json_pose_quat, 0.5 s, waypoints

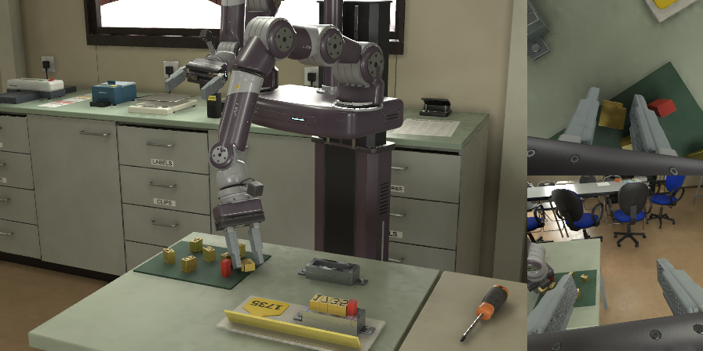R 391 -78 325, 91 30 -29, 35 -93 12, 94. L 537 301 22, 15 44 -88, 94 -35 -1, 38. Base. Camera 1439 1326 578, -66 -71 -26, -73 68 -1
{"right": {"position": [0.391, -0.078, 0.325], "rotation": [0.056, -0.784, -0.179, -0.592], "gripper": 0.094}, "left": {"position": [0.537, 0.301, 0.022], "rotation": [0.142, -0.798, -0.553, -0.195], "gripper": 0.038}, "base": [0.000, 0.000, 0.000]}

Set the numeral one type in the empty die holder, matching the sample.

{"right": {"position": [0.390, -0.078, 0.325]}, "left": {"position": [0.537, 0.300, 0.022], "rotation": [0.142, -0.798, -0.553, -0.196], "gripper": 0.000}}
